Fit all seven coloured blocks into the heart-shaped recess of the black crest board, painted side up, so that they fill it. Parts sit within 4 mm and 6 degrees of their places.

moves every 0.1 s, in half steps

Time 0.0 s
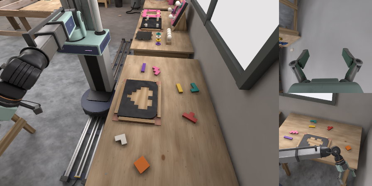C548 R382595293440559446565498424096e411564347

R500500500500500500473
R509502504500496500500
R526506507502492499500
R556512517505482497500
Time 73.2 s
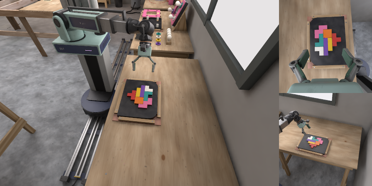C548 R507618399494583444401500511096e488572442

hold
hold
hold
hold
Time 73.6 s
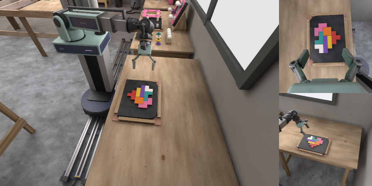C548 R507617402493583445401500511096e488572444

hold
hold
hold
hold
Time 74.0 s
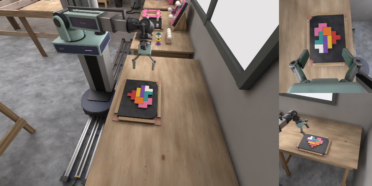C548 R507617402494583445401500511096e488572444

hold
hold
hold
hold
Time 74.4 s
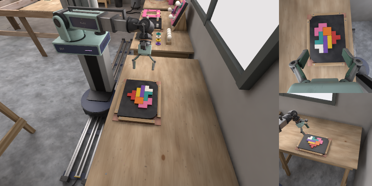C548 R507617402494583445401500511096e488572444

done
